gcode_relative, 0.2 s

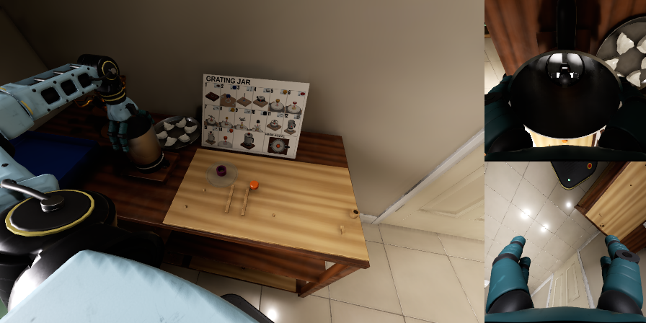R 365 -297 481, 0 0 -100, 48 88 0, 112, tips 19 -66 131, 19 66 131, -19 66 131, -19 -66 131. L 343 627 179, 0 -1 -100, 95 31 0, 112, tips 18 74 124, 19 -74 124, -19 -75 124, -19 75 124. Base. Head 33 49. Camera 117 44 616, 55 36 -75, 54 -84 0

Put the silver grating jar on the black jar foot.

T1 G91 G1 X0.1 Y0.3 Z0.0
T2 G91 G1 X0.1 Y0.1 Z0.3 A-0.1 B-0.1 C-23.7 S111.7
